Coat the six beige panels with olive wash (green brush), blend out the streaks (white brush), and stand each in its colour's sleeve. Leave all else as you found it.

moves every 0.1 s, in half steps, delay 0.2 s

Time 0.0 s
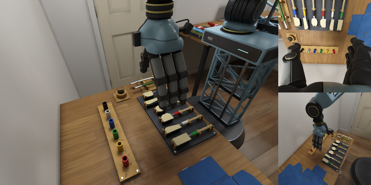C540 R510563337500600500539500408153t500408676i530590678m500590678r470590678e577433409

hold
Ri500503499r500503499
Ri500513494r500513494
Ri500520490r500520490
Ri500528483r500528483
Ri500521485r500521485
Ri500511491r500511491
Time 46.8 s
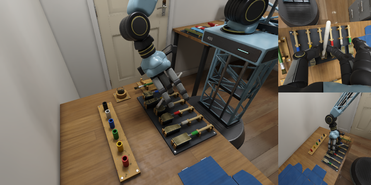C540 R526594366547588491518480404004t500485675i530595676m500512678r470595676e545449432

hold
hold
R469500523
R441504543503500499500
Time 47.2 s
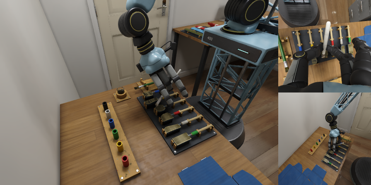C540 R526592367547588491518480404004t500485675i530595676m500512678r470595676e546448434

R446514541
R473522523
R508516513
R529506514
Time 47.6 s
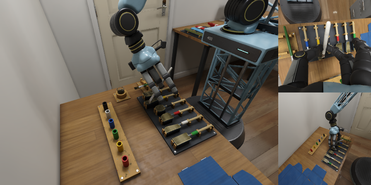C540 R517593374547588491518481404004t500485675i530595676m500512678r470595676e543450436

R541500516499500502500
R540498518t500519491m500466480
R539500522
R535500520
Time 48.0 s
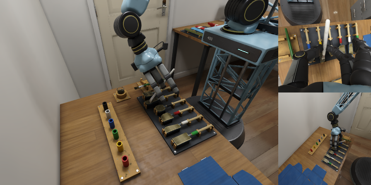C540 R522595377547588491518481404004t500485675i530595676m500512678r470595676e544449438

R523500514
R504498508
R482500496
R469500485
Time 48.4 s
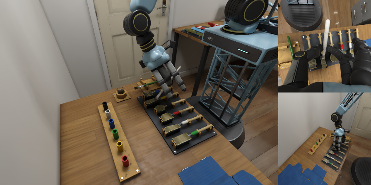C540 R528595381547588491518481404004t500485675i530595676m500512677r470595676e547446440

R461502478
R460502480
R460502482
R463500485
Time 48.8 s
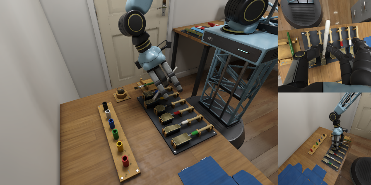C540 R523595378547588491518481404004t500485675i530595676m500512677r470595676e545448439

R475502494
R490500503
R515500511
R533500515
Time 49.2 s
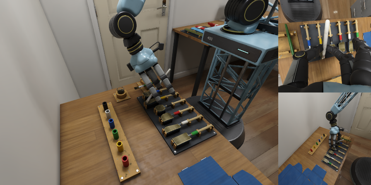C540 R516595376547588491518481404004t500485675i530595676m500512677r470595676e541452437

R541500516
R540498518
R540500518
R536496519
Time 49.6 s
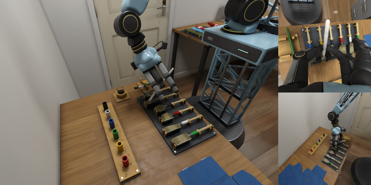C540 R521595378547588491518481404004t500485675i530595676m500512677r470595676e544449439

R519488519
R502478518
R496482511
hold
